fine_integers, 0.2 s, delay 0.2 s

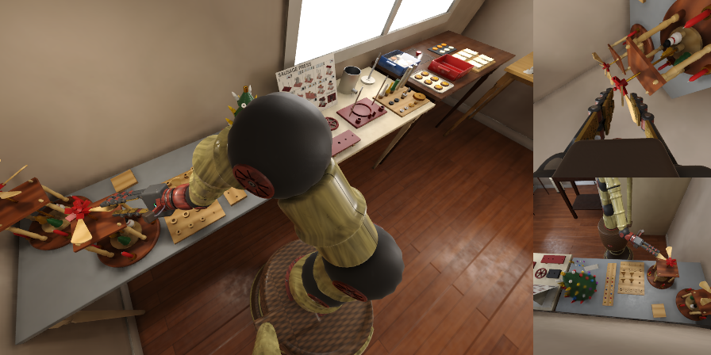R 446 499 1037, 33 93 -19, -50 -1 -87, 34. Base. Camera 40 169 1589, 50 -21 -84, -38 -92 0
44628,49907,103663,-16184,7071,1075,3400,0,0,0

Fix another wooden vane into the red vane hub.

43864,43460,104637,-17259,8145,1655,2001,-7,-8,0
